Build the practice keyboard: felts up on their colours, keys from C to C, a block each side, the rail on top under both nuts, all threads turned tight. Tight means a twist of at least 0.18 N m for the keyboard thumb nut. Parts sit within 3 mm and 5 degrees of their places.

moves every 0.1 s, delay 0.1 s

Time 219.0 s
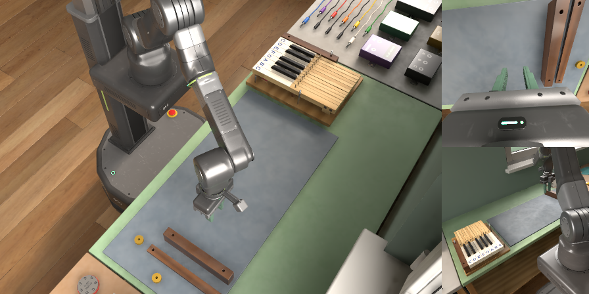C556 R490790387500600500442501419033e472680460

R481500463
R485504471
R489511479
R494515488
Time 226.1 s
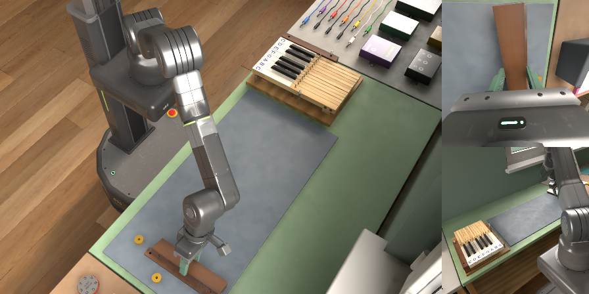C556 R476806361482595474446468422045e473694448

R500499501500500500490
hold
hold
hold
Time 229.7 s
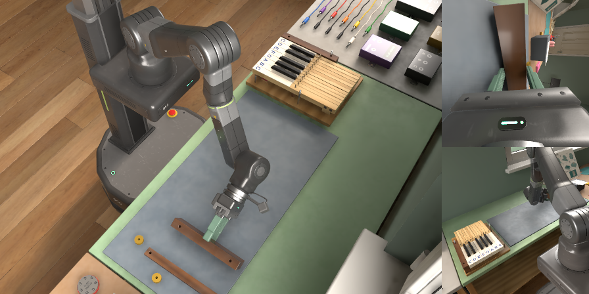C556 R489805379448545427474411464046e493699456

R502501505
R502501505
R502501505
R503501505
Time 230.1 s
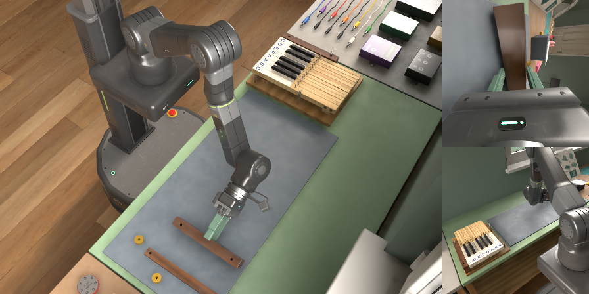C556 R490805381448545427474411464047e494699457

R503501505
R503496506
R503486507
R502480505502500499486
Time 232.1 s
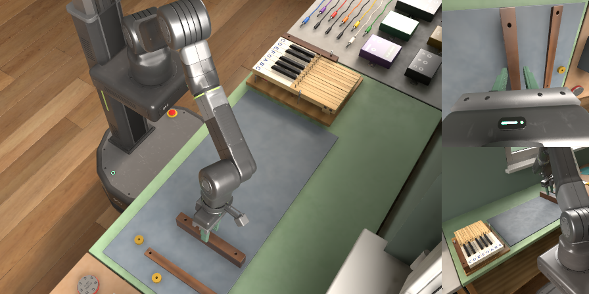C556 R489798381493599490442488419034e476684458

R499497500509500493500
R499498501506500496500
hold
hold
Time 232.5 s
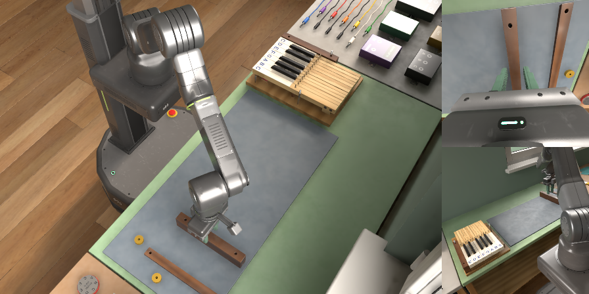C556 R489797380500600500442499419034e474686455

hold
R500504502
R501509502
R501510501
R500508501
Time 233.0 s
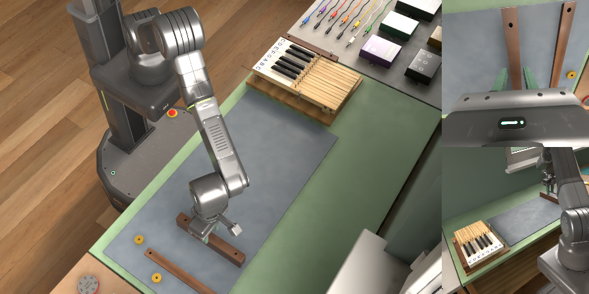C556 R490800381500600500442499419034e474687454

R500508501
R500507501
R500503501
hold
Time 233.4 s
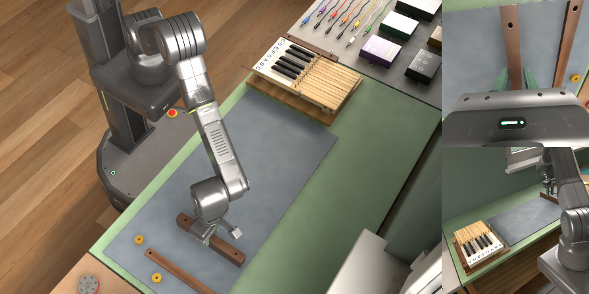C556 R490804381499600500442499419034e475689453

hold
R500499501500500500466
hold
hold
hold
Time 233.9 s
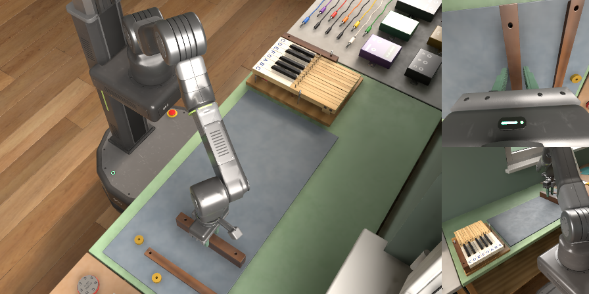C556 R490804381499600500442499419029e475689453

hold
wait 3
R499486501
R499473501
R500464502
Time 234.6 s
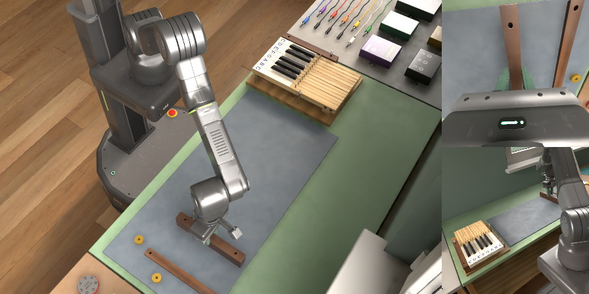C556 R490800380500600500442499419025e474686455

R501462503
R503463508
R506467516
R511477528
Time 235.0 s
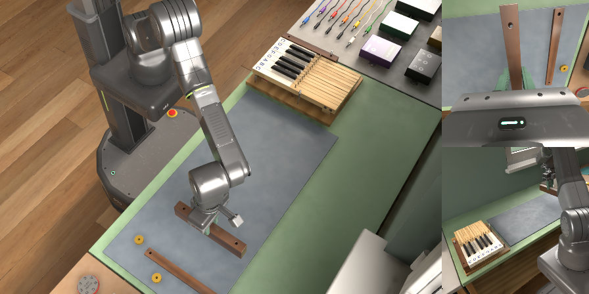C556 R491784383500600499442499419025e472678463

R515488539
R518495546
R519498550
R519499551
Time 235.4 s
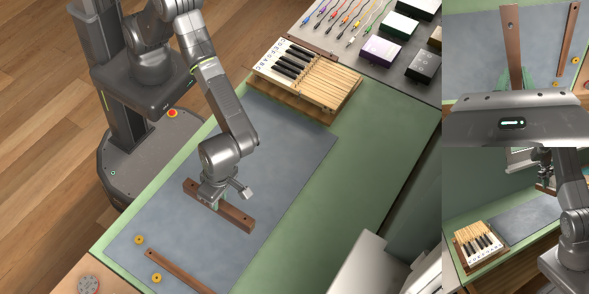C556 R498780400499600499442499419025e474668475

R519498550
R520498550
R520499551
R519499551
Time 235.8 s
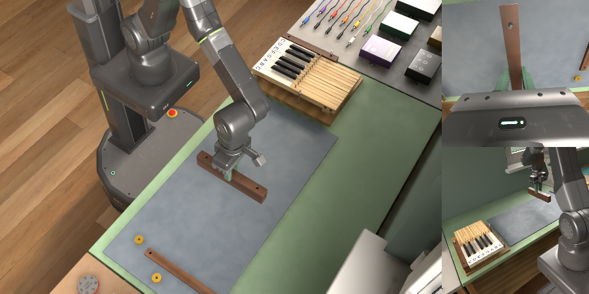C556 R507780423499600499442499419025e476662489

R519499550
R520499550
R520499550
R519498550501499499500
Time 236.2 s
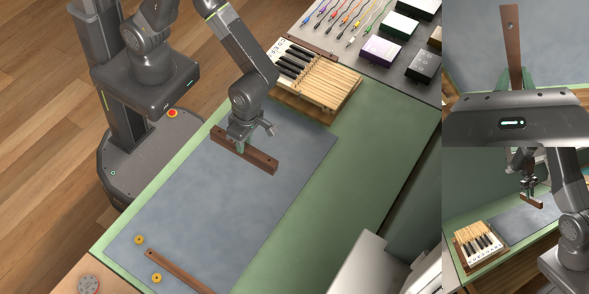C556 R516780445499600499442499419025e477657501

R519498550
R519499550
R519499550
R520499550
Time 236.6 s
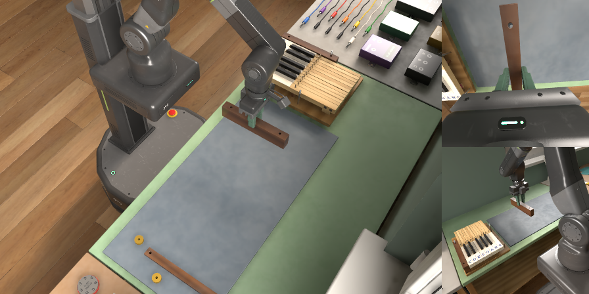C556 R524780467500600499442499418025e477655513

R520499550
R519499550
R519499550
R520499550
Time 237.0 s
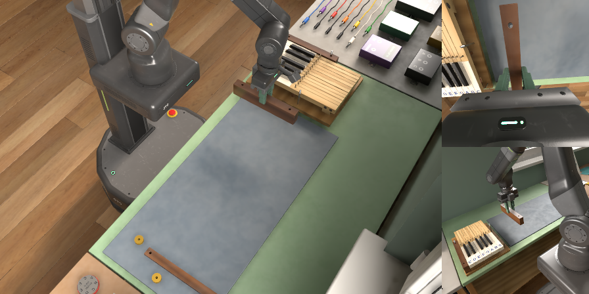C556 R533780489500600499442499418025e479654522

R520499548
R517499542
R514500535
R510503526
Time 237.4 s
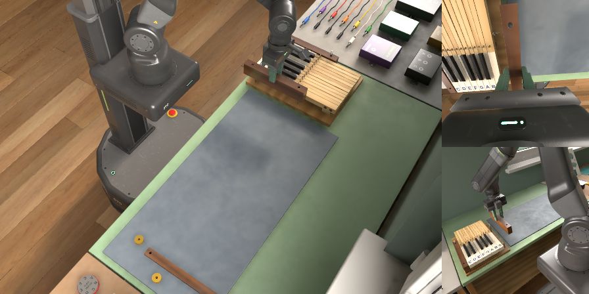C556 R542780509500600499442499418025e481654530

R507505518
R503503509
R501500503
hold
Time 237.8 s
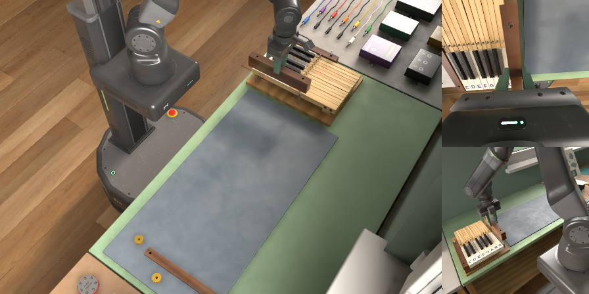C556 R544782516500600500442500418025e483655532

hold
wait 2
R498499499
R498499498
hold
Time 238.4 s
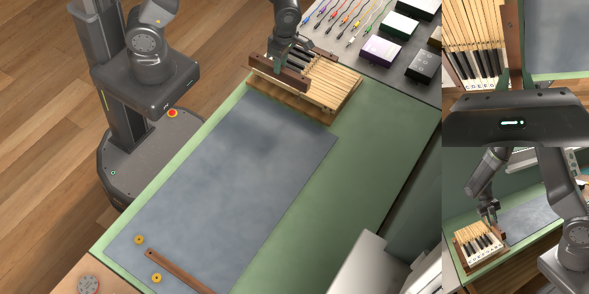C556 R544782516500600500442500418025e483655532

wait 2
R499500501
R499502501499500501500
R499504501
R499504500
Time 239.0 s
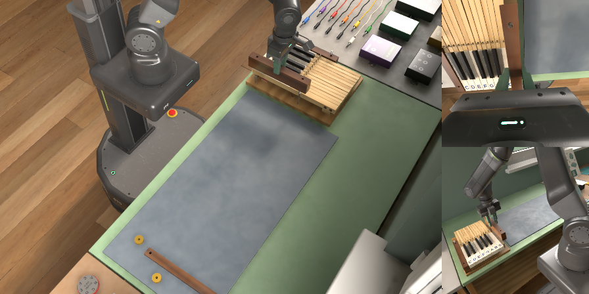C556 R544783516499600499442499418025e484656532

R499503499
R498501498
hold
hold
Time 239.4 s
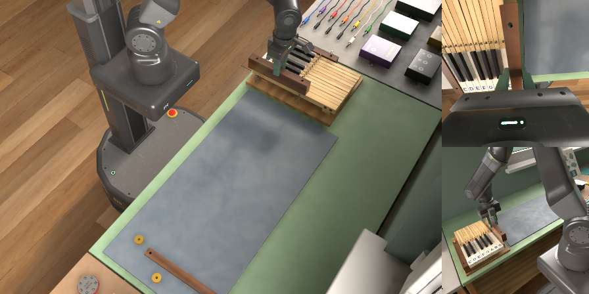C556 R544784516499600499442499418025e485656532

R500500500
R501500502
hold
R500499501
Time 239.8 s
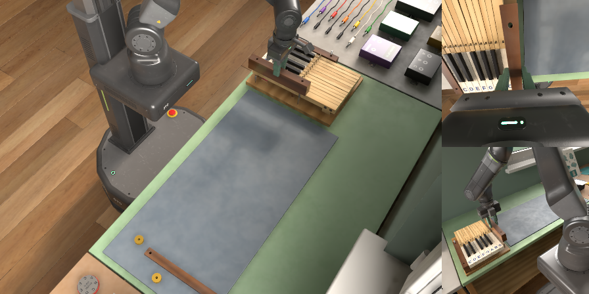C556 R544784516499600499442498419025e486656532

R500500500
R499501499
R498502499
R498503500
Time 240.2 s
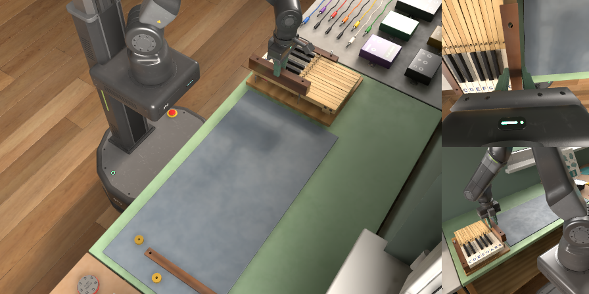C556 R545785516499600499442499418025e486657532

R498504501
R499504500
R499503500
R498501499
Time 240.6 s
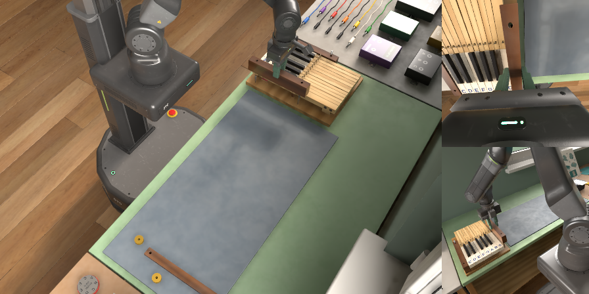C556 R544787516499600499442499418025e488657532

R498500499
R498500499
hold
R500500501
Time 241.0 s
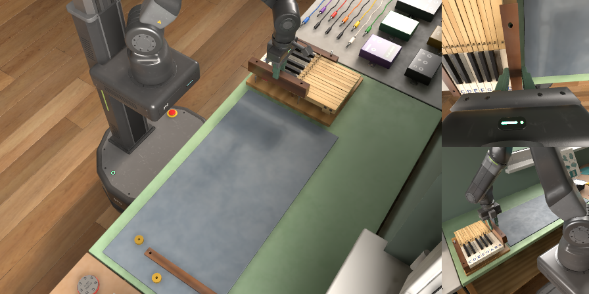C556 R544787516500600499443499418025e488657532

R501500502
R501500502
R500499500
R499499498
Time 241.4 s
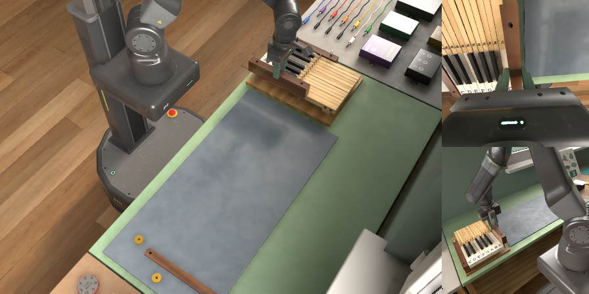C556 R544788516499600499442498419025e488658532

R498499497
R498500498
hold
R500500500
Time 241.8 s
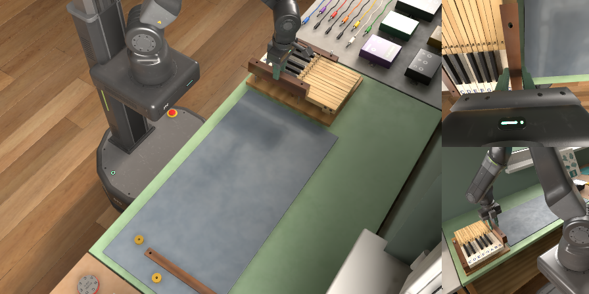C556 R544788516499600499443499418025e488658532

R500501501
R500503501
R500504500
R499504500
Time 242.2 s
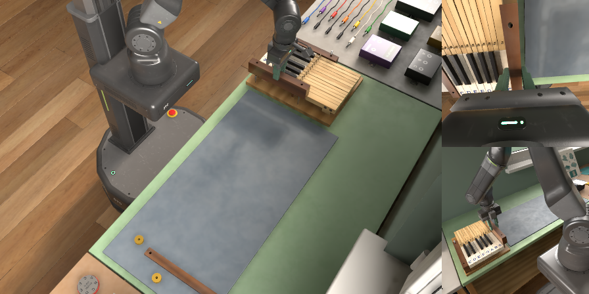C556 R544789516499600499442499418025e490658532

R499504500
R499504500
R499504500
R499504500
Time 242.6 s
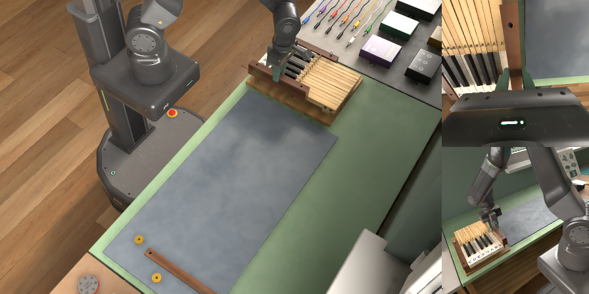C556 R544792516499600499442499418025e491659532

R499504500
R499504500
R499504500
R499504500
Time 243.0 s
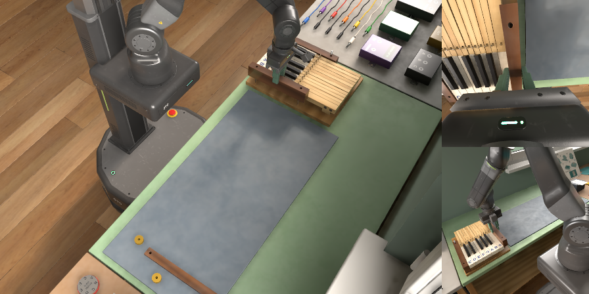C556 R544794516499600499442499418025e493660532

R499504500
R499504500
R499504500
R499504500
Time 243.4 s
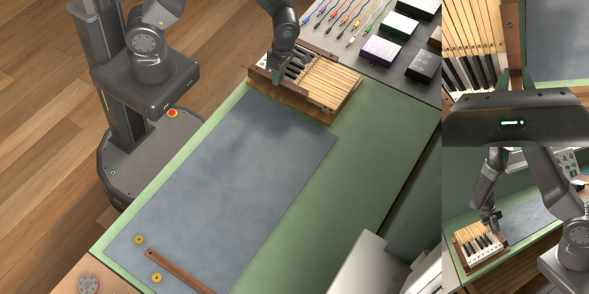C556 R544796516499600499442499418025e495661532

R499504500
R499504500
R499504500
R499504500
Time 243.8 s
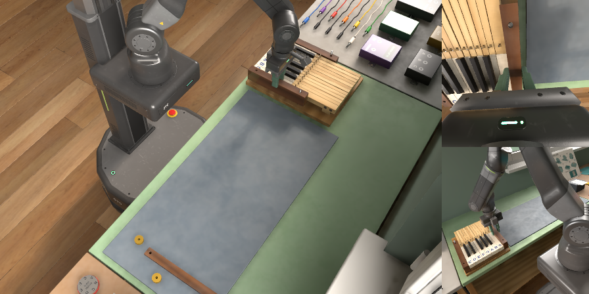C556 R544798516499600499442499418025e497662532

R499503500
hold
hold
R499499500500500500510
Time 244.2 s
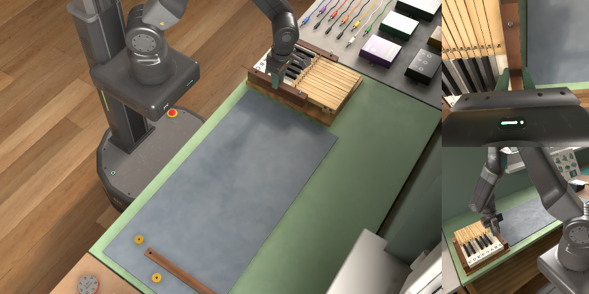C556 R544800516499600499442499418025e498663532

R499499500500500500504
hold
hold
hold
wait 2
